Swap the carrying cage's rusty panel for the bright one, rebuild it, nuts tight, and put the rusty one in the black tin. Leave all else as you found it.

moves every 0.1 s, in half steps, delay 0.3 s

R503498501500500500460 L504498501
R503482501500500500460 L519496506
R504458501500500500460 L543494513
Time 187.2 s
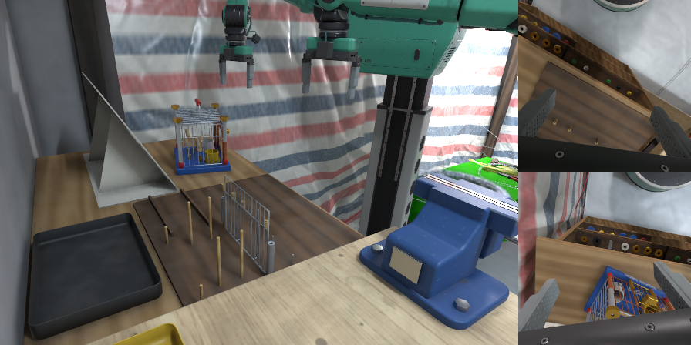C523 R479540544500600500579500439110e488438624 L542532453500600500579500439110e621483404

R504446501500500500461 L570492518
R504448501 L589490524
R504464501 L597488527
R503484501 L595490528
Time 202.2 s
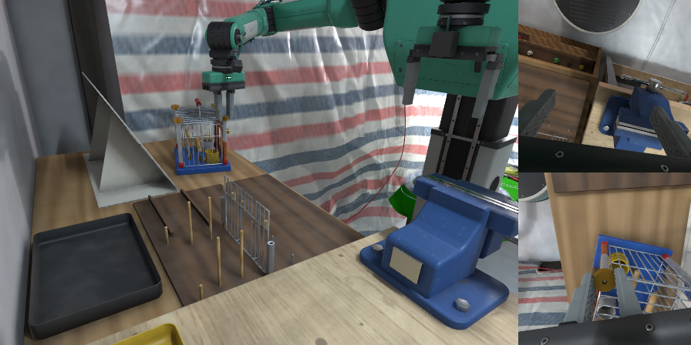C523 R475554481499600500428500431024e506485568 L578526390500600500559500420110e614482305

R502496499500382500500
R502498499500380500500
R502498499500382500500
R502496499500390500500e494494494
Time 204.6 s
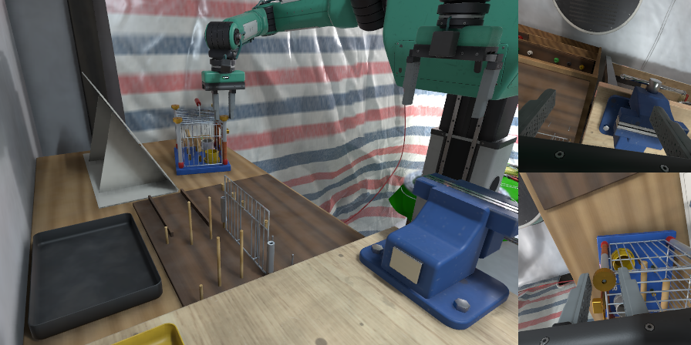C523 R475554481500600501403500475032e506485568 L578526390500600500559500420110e614482305

R504498501500618500500
R504498501501616502500e497498497
R502498499501618502500
R502498499500618500500
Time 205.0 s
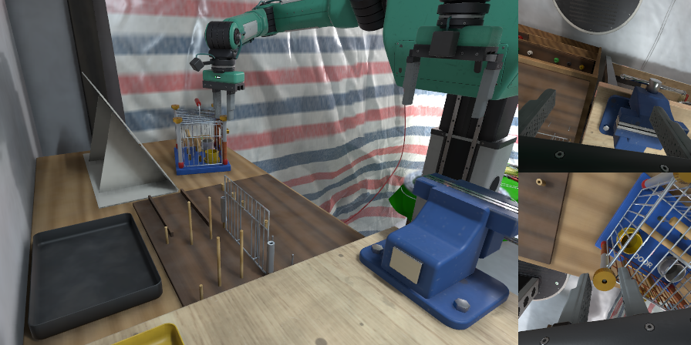C523 R475554481500600501421500561032e506486568 L578526390500600500559500420110e614482305

R504498499500618500500
R502496499501618502500
R503498501500618500500
R504498501500618500500
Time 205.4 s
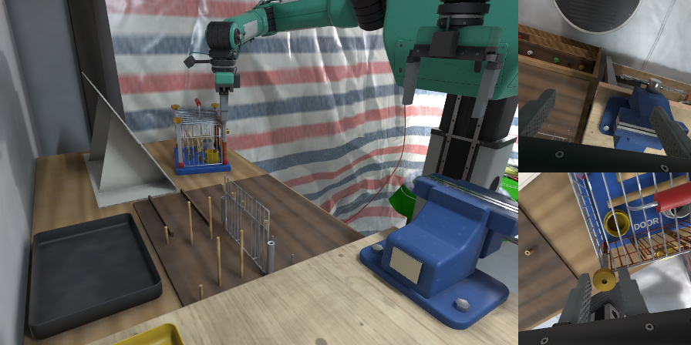C523 R475554481500600501497499600032e506485568 L578526390500600500559500420110e614482305

R504498499500618500500
R504498499500620500500
R502498499500610500500
R502498499501566502500
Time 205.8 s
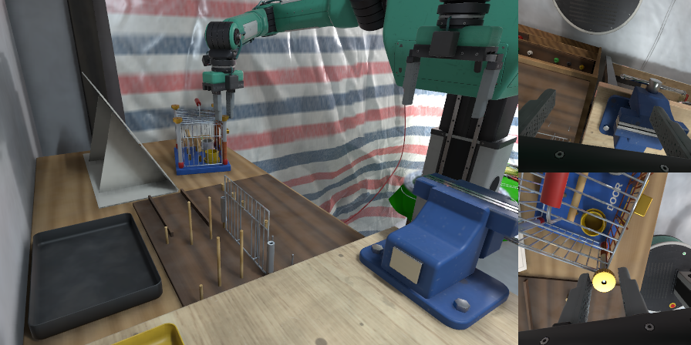C523 R475554482500600501576500565032e507486568 L578526390500600500559500420110e614482305

R503498501501522502500
R504496501500504500500
hold
R502498499500492500485
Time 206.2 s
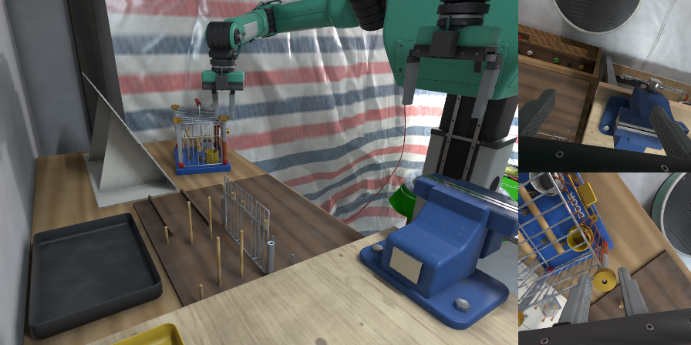C523 R475554481499600501600501496032e507486568 L578526390500600500559500420110e614482305

R502498499500450500500
R504498499500404500500e497498499
R504498499500386500500
R504498499500382500500
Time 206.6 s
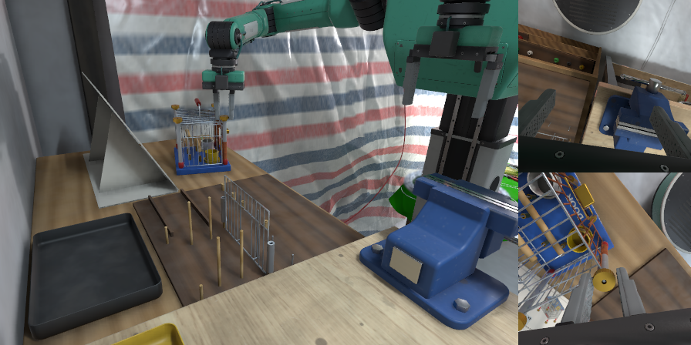C523 R475554481500600500600500496024e507486568 L578526390500600500559500420110e614482305

R504498499500382500490
R504498499500380500500
R504498499500380500500
R504498501500380500500
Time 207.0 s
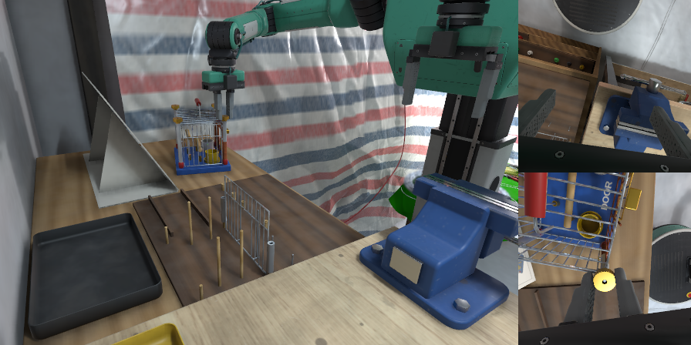C523 R475554481500600500573500569024e507485568 L578526390500600500559500420110e614482305

R504498501500382500500
R504498501500382500500
R504498501500382500500e494494494
R504498501500382500500
